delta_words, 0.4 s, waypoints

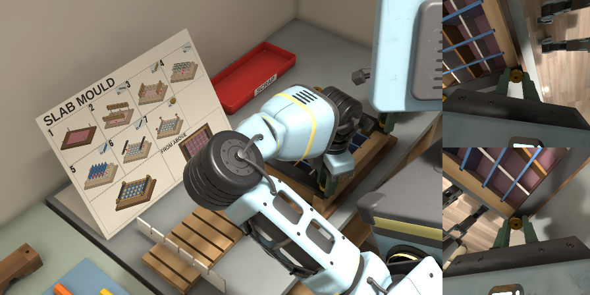R 366 880 973, 0 100 0, -21 0 98, 26. L 200 881 781, 1 100 1, 31 0 -95, 26. Base. Camera 971, -2 70 71, 100 2 0

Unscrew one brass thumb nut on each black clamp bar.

R left 1 ccw 3 close 26 L left 1 ccw 4 close 25 B500500500
